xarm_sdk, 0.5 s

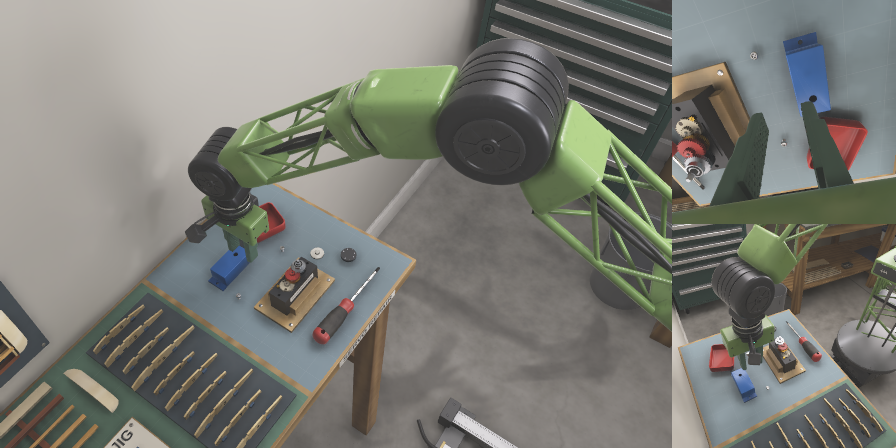R 1021 -19 933, 0 0 -100, 97 -23 0, 34. Base. Camera 599 541 1886, 24 -57 -79, -93 -37 -1
arm.set_servo_cartesian([1020.7, -19.3, 933.3, 179.9, -0.1, 77.0])
arm.set_gripper_position(275)
base.move(0.0, 0.0, 0.0)

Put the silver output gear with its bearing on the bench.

arm.set_servo_cartesian([928.0, -25.7, 970.0, 180.0, -0.1, 76.9])
arm.set_gripper_position(278)
base.move(-0.1, 0.1, 0.0)
